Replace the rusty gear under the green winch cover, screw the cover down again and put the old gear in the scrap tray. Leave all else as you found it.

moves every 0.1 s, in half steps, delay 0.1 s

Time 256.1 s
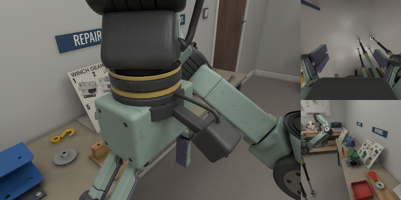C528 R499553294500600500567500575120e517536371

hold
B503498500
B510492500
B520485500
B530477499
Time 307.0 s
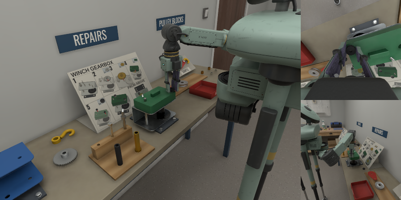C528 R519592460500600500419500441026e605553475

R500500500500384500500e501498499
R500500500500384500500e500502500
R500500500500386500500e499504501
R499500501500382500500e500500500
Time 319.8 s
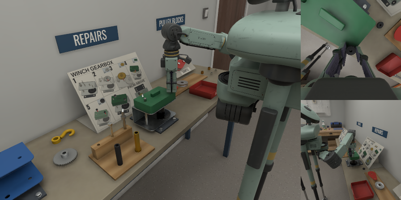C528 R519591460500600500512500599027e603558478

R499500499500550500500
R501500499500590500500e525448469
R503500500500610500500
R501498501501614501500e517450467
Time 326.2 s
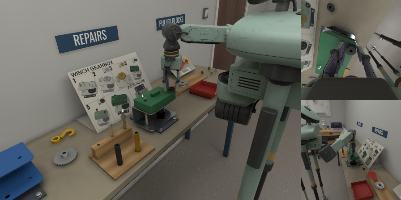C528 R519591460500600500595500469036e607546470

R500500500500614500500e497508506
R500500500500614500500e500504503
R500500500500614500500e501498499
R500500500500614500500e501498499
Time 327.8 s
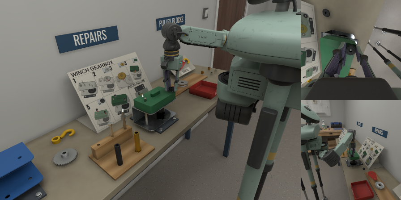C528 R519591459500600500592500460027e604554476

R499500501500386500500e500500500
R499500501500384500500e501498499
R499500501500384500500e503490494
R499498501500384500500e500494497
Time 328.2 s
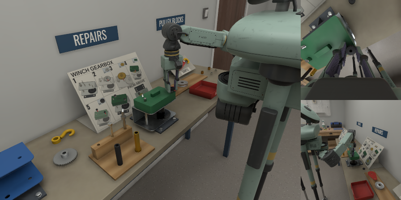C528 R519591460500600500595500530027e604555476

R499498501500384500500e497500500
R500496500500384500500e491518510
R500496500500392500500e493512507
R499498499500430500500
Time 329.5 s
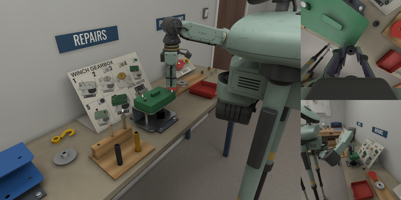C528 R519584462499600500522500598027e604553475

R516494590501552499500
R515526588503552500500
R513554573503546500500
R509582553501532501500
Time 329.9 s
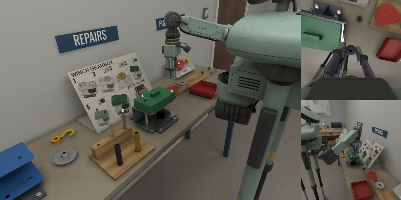C528 R522581476500600499550501587027e607550473

R505598534501516501500e519542506
R502606515e517546508
R502606507e515548508
R500598500
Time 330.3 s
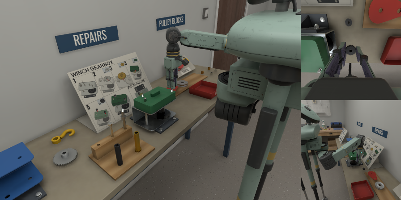C528 R523602487500600499566500575027e611559474

R500588500
R501572499
R501556499
R499542499
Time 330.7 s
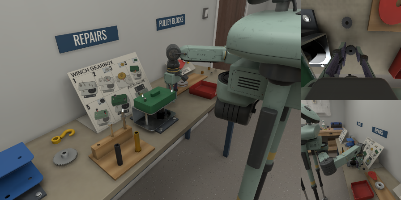C528 R523619487500600500565500576027e613568475

R499530499
R500514500
hold
hold
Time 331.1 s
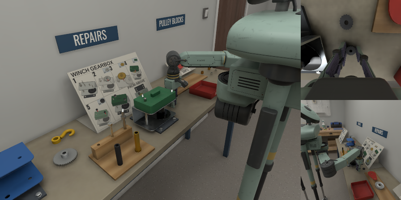C528 R523627487500600500565500576027e613571476

hold
R500500500500502500512
hold
hold
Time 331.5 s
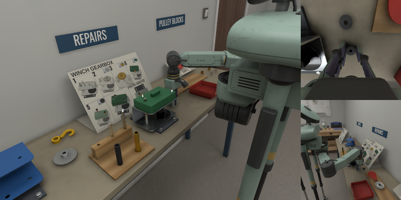C528 R524627487500600500566500575031e613571476

hold
hold
R500498500
R500486500
R500464500
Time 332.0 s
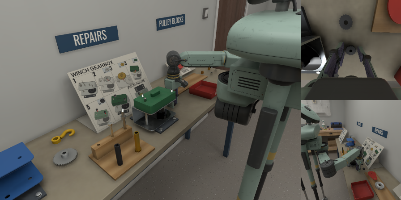C528 R524627487500600500566500575039e613571476

R500438500500500500493
R500416500
R500402500
R499396499
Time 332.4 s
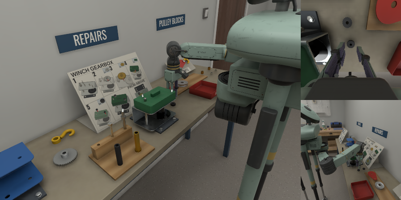C528 R524612487500600500566500575032e613565475

R494396492501502499500
R486396482501510499500e477436490
R477406466499532499500e471426485
R463424448499562499500e464432486
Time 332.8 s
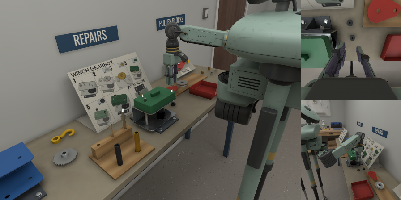C528 R522590484500600501570500572032e609554473

R454446435500584500500e455456500
R448472426500594500500e452474508
R448492424499598501500e451482513
R449502425499596501500e452470503
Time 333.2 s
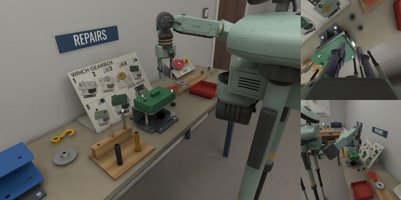C528 R513581472500600500596500528032e601543472

R449506428499594501500e448484510
R452516430500588500500e440506522
R459528441499574501500e442524529
R472540462499558501500e462532528
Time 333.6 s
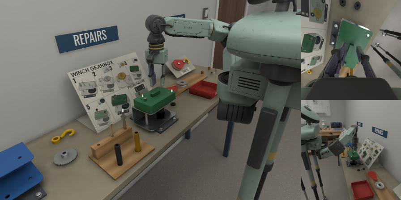C528 R502583455501600501590500456032e589540475

R488540481499540501500e481532521
R497534495499522501500e495522512
R499524499500510500477e500510506
R499512501500504500500
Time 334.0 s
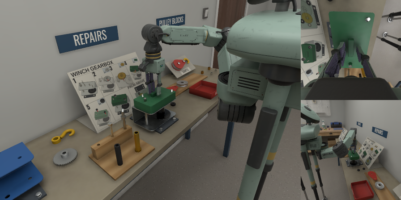C528 R499590451500600500577500436032e584546479

R500504500
hold
hold
hold
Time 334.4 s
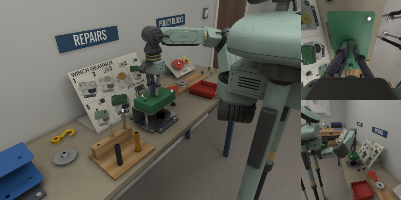C528 R499592451500600500575500434016e584546479

hold
hold
hold
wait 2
R500482500
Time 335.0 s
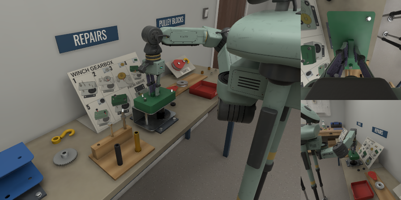C528 R499592452500600500575500434015e584546479

R500460500
R500436500500502500500
R501424501500506500500
R512428511500514500500
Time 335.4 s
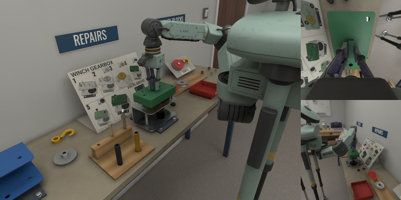C528 R499583452500600500575500434015e583544478

R530440524500522500500
R555460544500534500500
R571476558500542500500
R583488566500548500500e584520481
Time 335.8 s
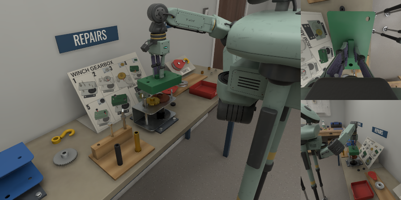C528 R507572458500600500561500420015e590539474

R589494572500554500500e581534484
R589498572501558499500e575530479
R589500572501560499500e575516468
R589500572501560499500e571506459
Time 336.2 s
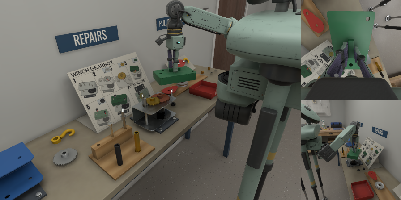C528 R525571473499600500525500403015e607545470

R590502573501562499500e567504455
R583518566499560499500e559510459
R578538562500562500500e557512457
R559566548501558499500e547506459
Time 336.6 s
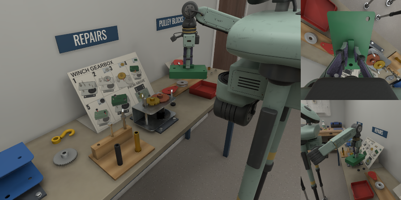C528 R543574488500600499481499402015e621547461

R540590533501554499500e539512468
R521604519501548499500
R509608508500544500500
R501600501500532500500
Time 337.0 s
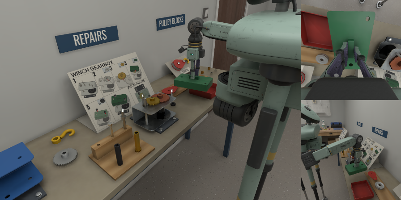C528 R551591494500600500449500414015e630550455

R501592499500522500500
R500576497
R499562499
R499544499
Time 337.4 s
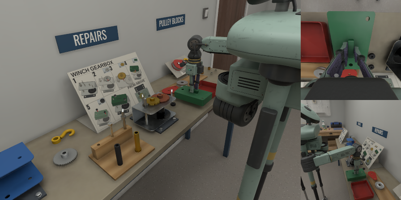C528 R551611494500600500434500425015e633557456

R500530500
R501514499
R500502500
hold
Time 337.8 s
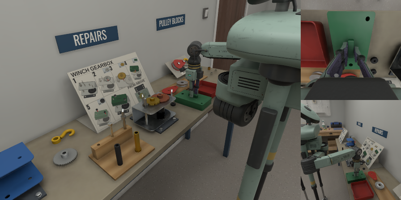C528 R551618494500600500434500425015e633560456

hold
R500498500
hold
hold
hold
R500500500500500500516
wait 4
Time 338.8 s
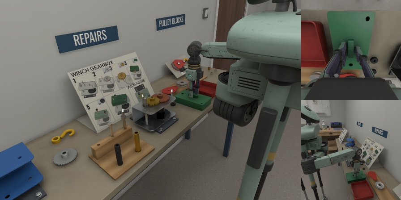C528 R551618494500600500434500425029e633560456

hold
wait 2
R500490500500498500500
R500468500500490500500
R500442500500476500500
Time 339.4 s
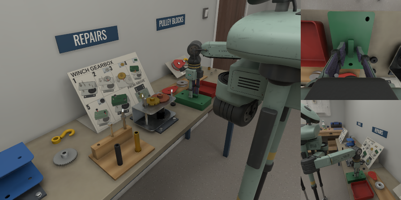C528 R551616494500600500435500424032e633560456

R500418500500452500500
R496404496500430500500
R488398489500414500500
R476400481500404500500
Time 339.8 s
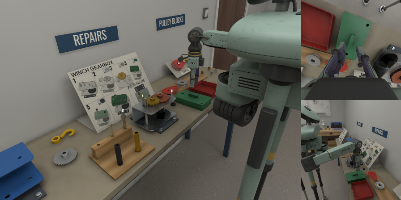C528 R551599493500600500469500405032e632556456

R460412470499398499500e464464519
R445432456499394499500e456466525
R433460446499394499500e451490540
R429484442499396499500e451492537
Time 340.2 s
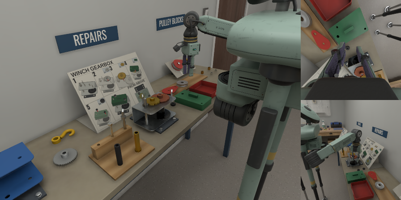C528 R542582486500600500541500409032e625551460

R427496440500396500500e447490536
R424498438500394500500e437504546
R426500439499396501500e433504545
R423502439497396500500e428492538
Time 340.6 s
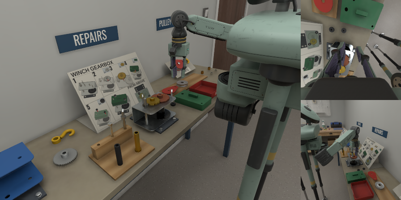C528 R529581475500600501588500453032e613550469

R421500435500396500500e416496540
R421502432500400500500e403512545
R421502435499408501500e396516541
R429502442499420501500e404514532
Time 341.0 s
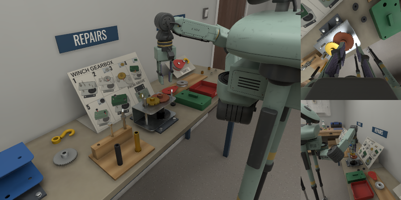C528 R510581460501600501594499533032e595550477

R436502448499434501500e412510523
R449508457500452500500e429508514
R463512469500466500500e449508508
R475512480499478501500
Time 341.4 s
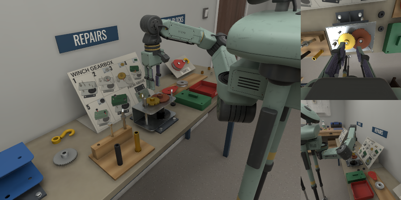C528 R498582449501600500571499571032e577552482

R488506492499490501500
hold
hold
R501520499e514492496
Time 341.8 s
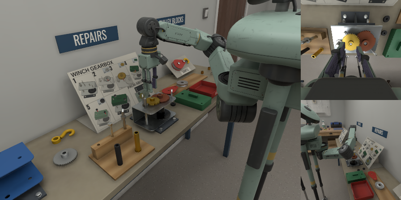C528 R496583448500600500566500576032e573553483

R501540499e522486493
R500550500e520496496
R500544500
R500536500
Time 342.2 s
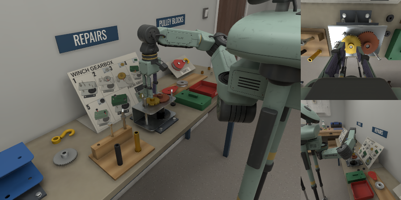C528 R496591447500600500566500575032e576552482

R500524500500500500482
R500514500
hold
hold
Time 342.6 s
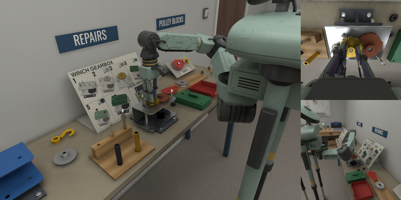C528 R496596448500600500566500575022e576554483

hold
hold
R500482500
R500462500499500501504
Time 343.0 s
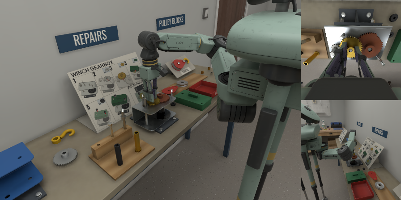C528 R496596448500600500566500575020e576554483

R500442500
R500432500
R512432505
R526440513
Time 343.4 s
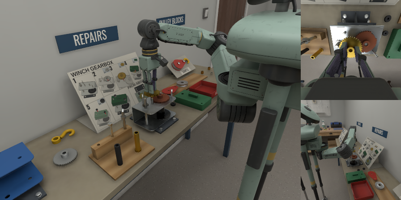C528 R496583448499600500566501575020e576550482

R550456528e548494492
R572472540e573506490
R586486548e599500476
R592496550e614492460
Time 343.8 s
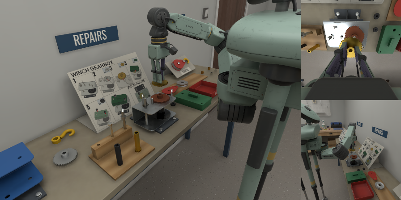C528 R508575454499600500566501576020e585549480

R595500553e614496454
R593508552e605504452
R585528546e596510449
R576554541e589512446
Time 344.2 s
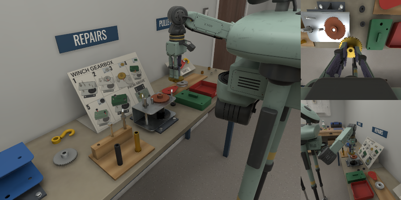C528 R527577465499600500566501575020e608549472

R557578529e569524459
R534592519501500499500e546540482
R516602509
R507600504
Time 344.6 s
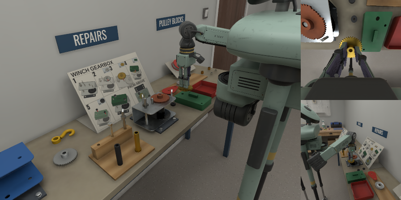C528 R537591470500600500566500576020e624555464

R503592500
R500584500
R500568500e506530503
R500558500e506520500
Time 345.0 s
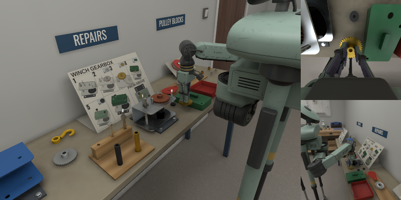C528 R538613471500600500565500576020e627566465

R501542499e506518500
R500528500e504518501
R500512500e503506500
hold
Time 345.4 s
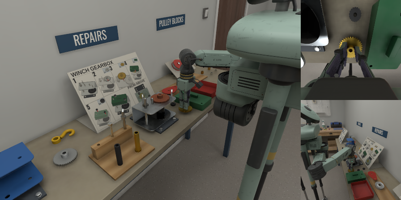C528 R538622471500600500566500575020e628570465

hold
R500502500500500500511
R500500500
hold
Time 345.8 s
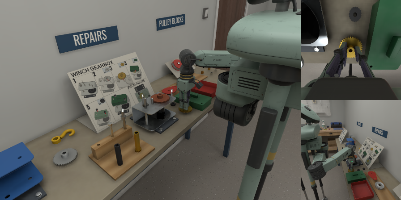C528 R538622471500600500566500575025e628570465

hold
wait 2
R500494500500500500507
R500474500
R500448500
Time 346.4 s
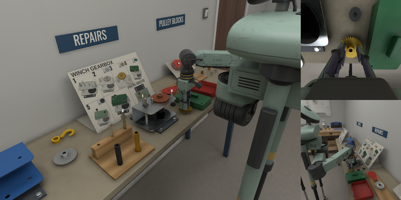C528 R538621471500600500566500575032e628570465

R500420500
R499402499
R493390496
R484388494e470436500
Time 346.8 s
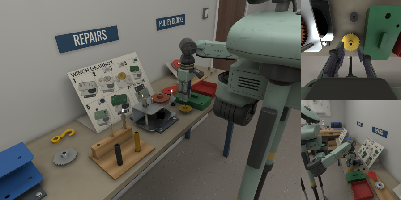C528 R538606471500600500566500575038e626563464

R464400486e452430508
R442414478e437432516
R419442470e418442529
R403470464e399470547
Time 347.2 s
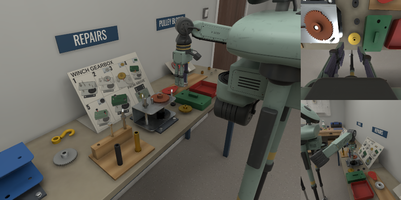C528 R531585468500600500566500575038e618550466

R397496462e395484548
R406514464
R431532473
R457548483
